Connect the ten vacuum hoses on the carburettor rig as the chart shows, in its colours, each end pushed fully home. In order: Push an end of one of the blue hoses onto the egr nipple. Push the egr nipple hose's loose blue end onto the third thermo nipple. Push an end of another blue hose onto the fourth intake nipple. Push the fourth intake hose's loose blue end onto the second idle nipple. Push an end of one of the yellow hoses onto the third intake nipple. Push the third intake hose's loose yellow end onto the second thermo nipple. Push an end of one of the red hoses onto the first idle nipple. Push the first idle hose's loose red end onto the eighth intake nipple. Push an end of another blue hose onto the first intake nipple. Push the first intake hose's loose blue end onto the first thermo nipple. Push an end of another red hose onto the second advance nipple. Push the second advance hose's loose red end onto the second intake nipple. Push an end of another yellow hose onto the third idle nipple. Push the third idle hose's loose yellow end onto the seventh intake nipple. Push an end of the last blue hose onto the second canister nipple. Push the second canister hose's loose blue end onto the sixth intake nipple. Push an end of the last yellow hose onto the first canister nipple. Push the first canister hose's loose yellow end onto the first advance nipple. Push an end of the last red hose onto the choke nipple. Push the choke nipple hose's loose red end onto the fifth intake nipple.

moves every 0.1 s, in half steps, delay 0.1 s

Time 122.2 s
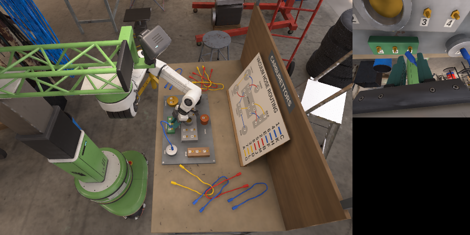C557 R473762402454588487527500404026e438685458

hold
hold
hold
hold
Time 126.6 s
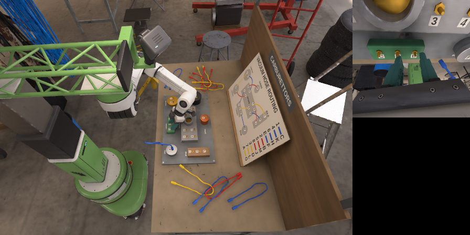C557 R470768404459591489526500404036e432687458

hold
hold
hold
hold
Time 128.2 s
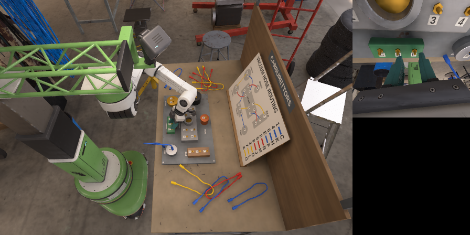C557 R471765404459591488527500404028e432686458

R511424505
R510410504
R506402501
R502398501e500436507
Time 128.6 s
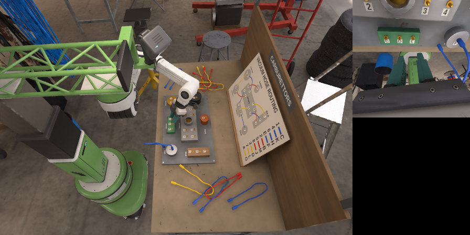C557 R473748405460591489526500404026e433677460

R502398501e497446505
R500398500e492472502
R498400499e493486500
R500402500e494494501
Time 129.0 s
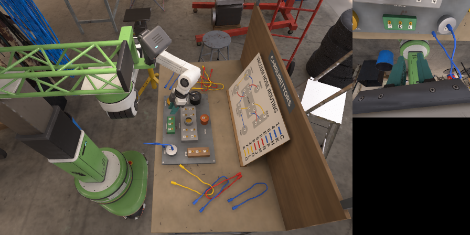C557 R473727405460591489526500404026e432667461

R500410500e506500499
R498444499e506504499
hold
hold
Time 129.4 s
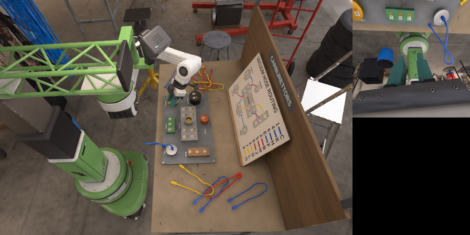C557 R473712405460591489526500404026e432666461

hold
hold
Re500510500
Re504526498
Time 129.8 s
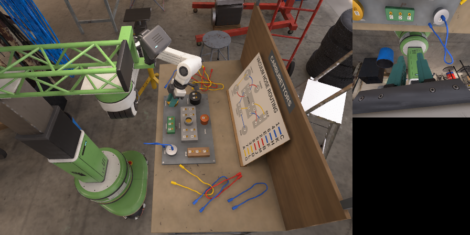C557 R473712405459591489526500404026e432667461

Re501532498
hold
hold
hold
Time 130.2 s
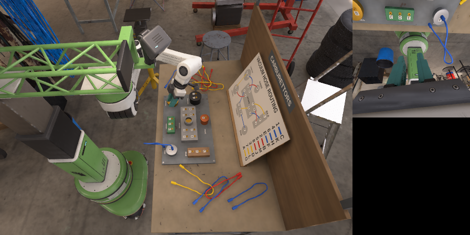C557 R473712405459591488527499404026e432671461

B499500500
B490500500
B475500500
B461500500
R497498501 B451500500
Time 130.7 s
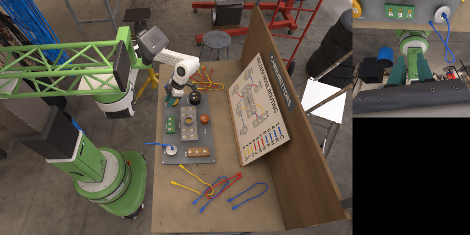C557 R468712405459591488526500404026e427671461

B448500500
B451500500
B459500500
B471500500
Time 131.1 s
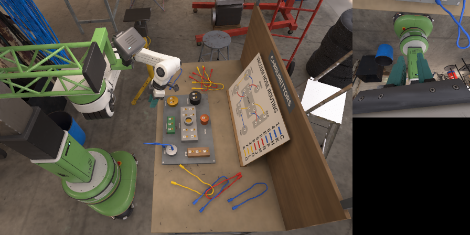C557 R446712405459591488526500404026e405671461

B487500500
hold
hold
hold
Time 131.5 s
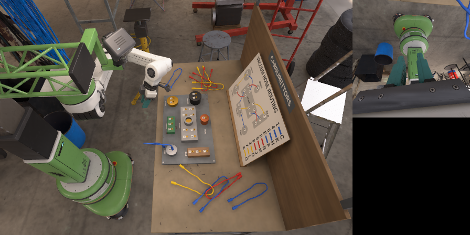C557 R439712405459591488526500404026e397671461

hold
hold
R502520489502492497504e497492501
R505542480504484493500e491482504
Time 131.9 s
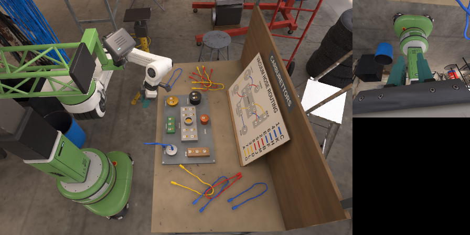C557 R439712405459591488526500404026e397671461

R507548478505476489500e485470502
R505542480504468486500e477478500
R506536483504464486500
R508534484502464485500
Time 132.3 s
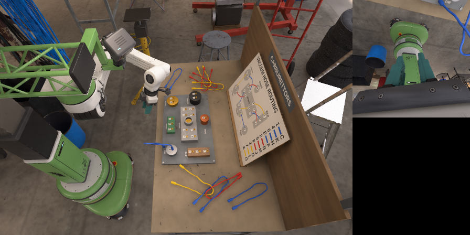C557 R440721401468594485542500409030e395667461

R508534484502464485500
R506534483502462485500
R508532484500462486500
R508532484499462487500
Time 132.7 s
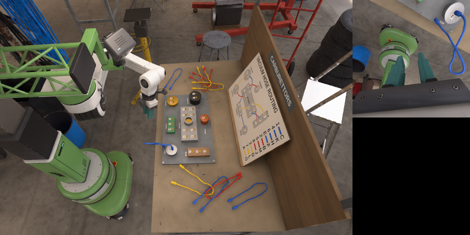C557 R442728397483597481565496424030e388673460

R508532484497462489500e460532492
R508532484496464488500
R508532484494464487500
R508532484493464489500
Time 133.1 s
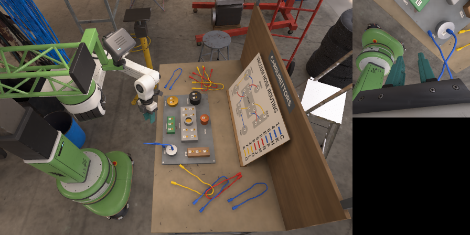C557 R443735394497597476582489445030e379680458

R506532483492462490500
R508532484490464489500
R507530485487464490500
R507530485487464490500
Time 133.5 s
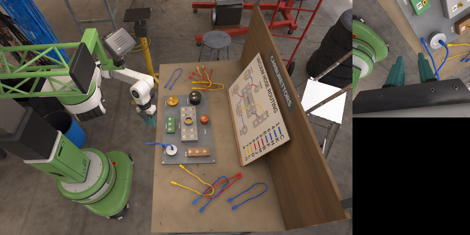C557 R445743390512595471593479470030e369690453

R508530484486464492500
R508532484486464492500
R510532485484466492500
R508532484484466492500
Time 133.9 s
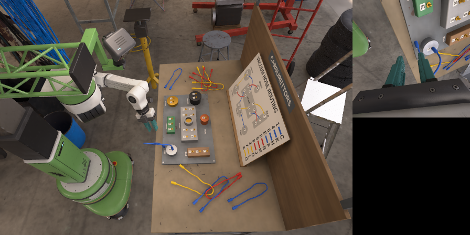C557 R447750387528590467595470501030e355703441

R510538480481468493500
R514546478483470494500
R518550478489480495500
R518548478495492497500e506538471
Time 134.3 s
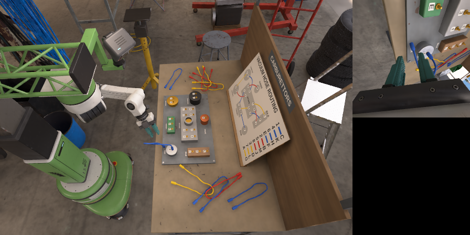C557 R449758383539584464591468524030e348711432

R513530487
hold
hold
hold
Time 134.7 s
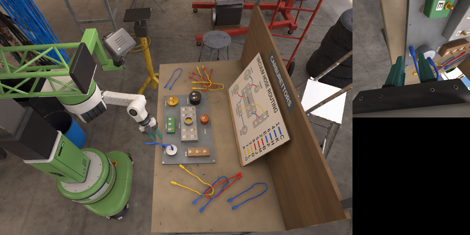C557 R452764380542583463590467528030e349716429

R507514493497492505500
R516528486494482510500
R519532484493476512500
R518528486491476511500
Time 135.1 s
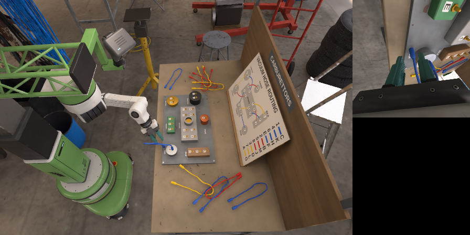C557 R454768378541584464589472536030e351719427

R517530485492482509500e515536472
R517532485497490505500e518532476
R515530488
R510522492500498500500
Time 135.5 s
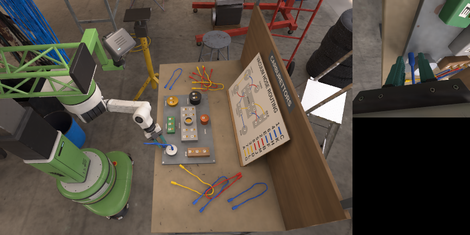C557 R458776375541585465585478547030e355727421

R505512496
hold
hold
R500498500500500500470
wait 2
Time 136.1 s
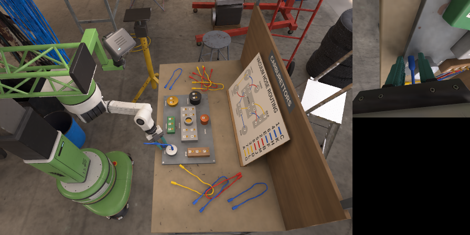C557 R458777374541584465585478548030e356728421

hold
hold
hold
hold
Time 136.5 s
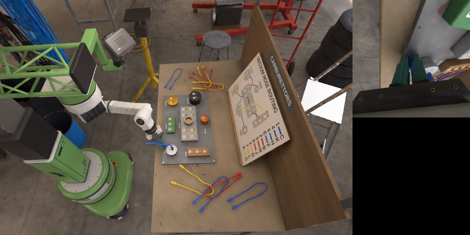C557 R458777374541584465585478548013e356728421

hold
R500496500
R500476500
R500452500499502502500e507498507
R502428504500506504500e523498517
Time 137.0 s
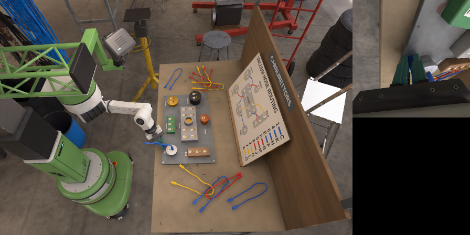C557 R458775374541584465585478548012e356728421

R504416509499512506500e540496530
R506408520496522510500e560490547
R511408531494528513500
R520420548492532514500
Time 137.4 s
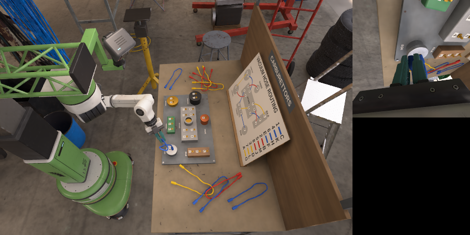C557 R459758377534586461590483540012e364727427

R529438563490534513500
R537466577488532511500
R540496584489532510500
R534530573488528509500
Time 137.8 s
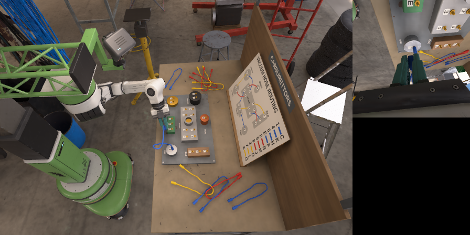C557 R465745389514585450598494518012e380718441

R526556556489524507500
R515570533492516505500
R507570516
R501560506
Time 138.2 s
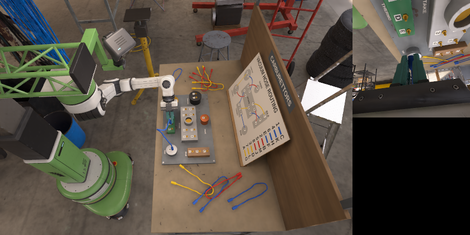C557 R470755401500581441600500501012e389717443

R501548503
R500528500
hold
hold
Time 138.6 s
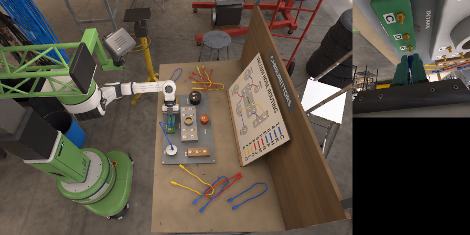C557 R471765402500581441600500501012e388721440

hold
R502504501
R502512501
R502514501
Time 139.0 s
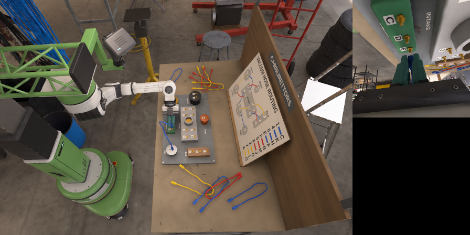C557 R471766402500581442600500501012e388721440

R500514500
R501512498
R501508498
R502506501501500498500
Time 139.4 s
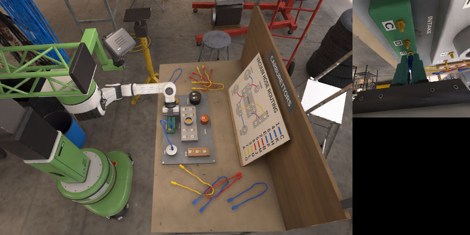C557 R471768402500581441600501500012e389722439

R502506501501500498500
hold
hold
R502508501
R502510501
